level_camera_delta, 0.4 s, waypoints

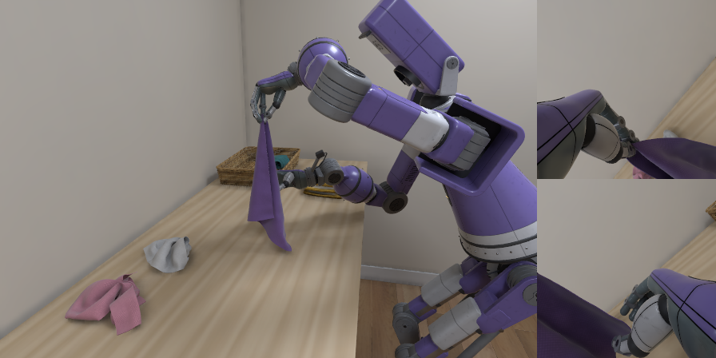R -17 371 1049, -69 26 -68, -70 0 72, 30, tips 15 24 125, 21 69 125, 4 69 125, -12 69 122. L -21 140 974, -34 91 -25, 91 24 -35, 0, tips 14 -42 125, 25 -47 125, 4 -48 125, -13 -47 122. Base. Camera 1333, -1 30 95, 100 3 0

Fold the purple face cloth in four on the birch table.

R500500500500500500485t500508500i500492500m500492500r500492500 L500500500t503478491i495511495m500506497r500500500 B500500500
